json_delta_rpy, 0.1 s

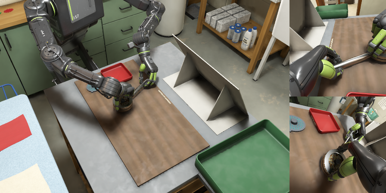R 574 -175 50, 1 1 -100, -35 94 0, 85, tips 16 -3 126, 24 96 126, 6 97 125, -10 43 56, -22 42 51. L 551 -9 30, 5 -50 -86, -99 -11 0, 16, tips 15 -32 124, 23 -62 125, 6 -64 125, -10 -43 56, -22 -42 51. Base. Camera 1243 -718 1001, -47 49 -73, 72 69 0

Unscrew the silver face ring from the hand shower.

{"right": {"position": {"x": -0.2, "y": 0.0, "z": -0.3}, "rotation": {"roll": 0.0, "pitch": 0.2, "yaw": 0.1}, "grip": 0.72}, "left": {"grip": 0.01}}
